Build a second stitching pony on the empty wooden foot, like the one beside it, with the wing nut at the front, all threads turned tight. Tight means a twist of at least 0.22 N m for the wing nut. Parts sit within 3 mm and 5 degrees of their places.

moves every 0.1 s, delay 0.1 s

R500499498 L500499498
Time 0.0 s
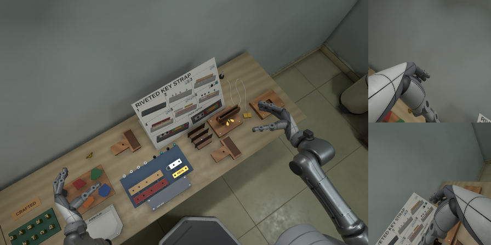C568 R571705337408529528535524590104t509490633i525612635m507613635r489613631e632686214 L411708279526534590594514468104t509510633i525388635m506388635r489387631e430714141

Li499500500m500502500
Li497500500m499521498r500511501
L500499499i494500500m499547484r499545493
Li493500500m500558458r499563468
Lm501541454r500553443
Lm501517468r500524450
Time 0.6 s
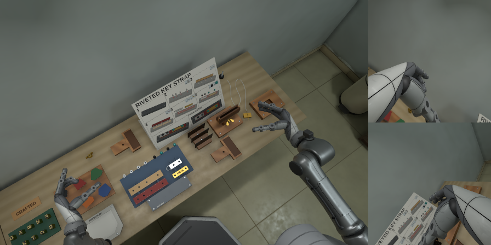C568 R571705337408529528535525590104t509490633i525612635m507613635r489613631e632686214 L411708279526534590594513468074t509510633i517389635m506452591r488456587e430714141

Lm501504487r501504473
Lm500501493
Lm500500495r501500498
Ri499500500m500498500
Ri497500500m499479498r500489501
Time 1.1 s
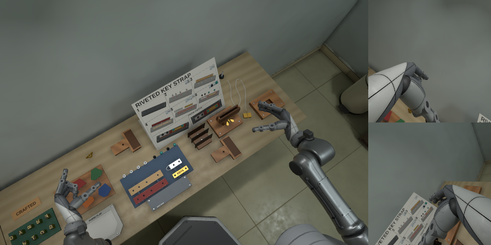C568 R571705337408529528535525590104t509490633i524612635m507611635r489613631e632686214 L411708279526534590594514468073t509510633i517389635m506453581r489457572e430714141

Ri494500500m498453484r499455493
Ri493500499m500442458r499437468
Rm501459454r500447443
Rm502483468r500476450
Rm501496487r501495477
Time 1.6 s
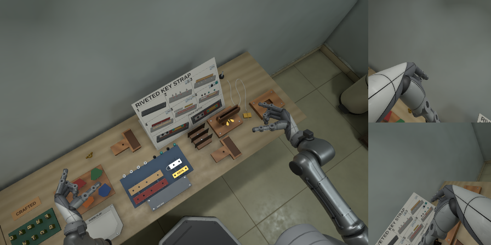C568 R571705336408529528535525590074t509490633i517612634m506548588r488543579e632686214 L411708279526534590594514468073t509510633i517389635m506453580r489457572e430714141

Rm500499493r502500493
Rm500500495r501501497
hold
hold
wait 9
R488493502 L494491493
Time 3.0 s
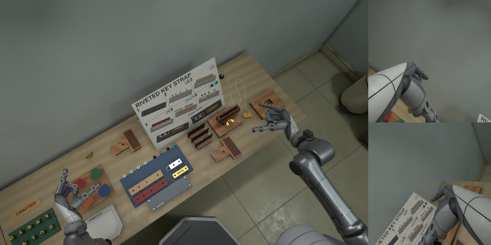C568 R571705337408529528535525590073t509490633i517612634m507547581r489544572e632686214 L411708279526534590594514468073t509510633i517389635m506453580r489457572e430714141

R476487506500499500500 L487482488
R464481511497495501500 L479474483
R456478514494490502500 L474469480e466477482
R453476516493487502500 L474466478e464473480
R454476516493487501500 L475466478e466472480
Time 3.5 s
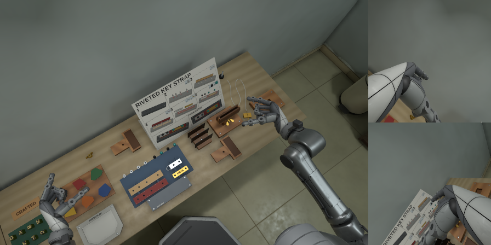C568 R554697342405528517525530592073t509490633i517612634m507547581r489544572e631690232 L402697272526534590594513468073t509510633i517389635m506453580r489457572e416704133

R455475515495489499500 L475466479e469470480
R454475514497491497500 L474465478e471468480
R453474513498494496500 L474465478e473467479
R453475513500497496500 L474467478e476466479
R453475513502501496500 L476469480e480467480
